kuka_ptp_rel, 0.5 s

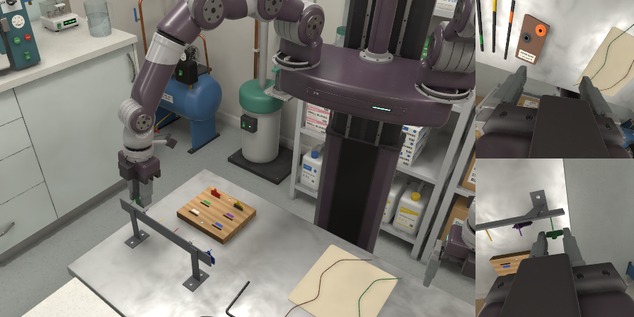R joints 24 59 15 72 0 28 -14, 522 -396 92, 10 -4 -99, -18 -98 2, 29. L joints 16 45 18 83 0 34 -16, 495 311 145, 0 0 -100, 0 -100 0, 94. Torso joints 881. Base. Camera 1103 186 781, -71 -38 -59, -47 88 0

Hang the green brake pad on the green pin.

R: PTP_REL {A1 -0.14, A2 1.05, A3 -0.61, A4 -1.47, A5 -0.05, A6 1.03, A7 0.18}
R: GRIP(26.8)
